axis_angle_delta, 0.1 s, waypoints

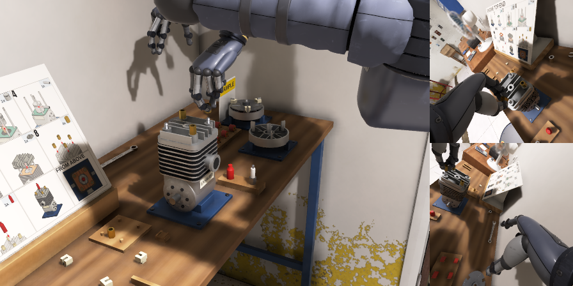R 600 -326 1092, 0 0 -100, 48 88 0, 96, tips 15 -12 123, 24 104 125, 7 106 125, -10 40 66, -21 39 59. L 428 -50 1042, 0 -1 -100, -54 -84 1, 5, tips 15 -37 125, 23 -58 125, 6 -56 125, -10 -43 56, -22 -42 51. Base. Camera 176 841 1380, 24 -88 -42, -97 -25 -1

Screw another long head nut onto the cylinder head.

right position: 0.0 0.0 0.0; rotation: -0.86 0.30 -0.41 0.3; thumb: 0.0 0.0 0.0; index: 0.0 0.2 -0.2; middle: 0.0 0.0 0.0; ring: 0.0 0.0 -0.1; little: 0.0 0.0 0.0
left position: 0.0 0.0 -1.2; rotation: 0.83 -0.56 0.00 1.9; gripper: 0.0; thumb: 0.0 -0.8 -0.2; index: -0.1 0.6 -0.2; middle: 0.0 0.3 -0.2; ring: 0.0 0.0 0.0; little: 0.0 0.0 0.0
base: 0.1 0.0 0.0
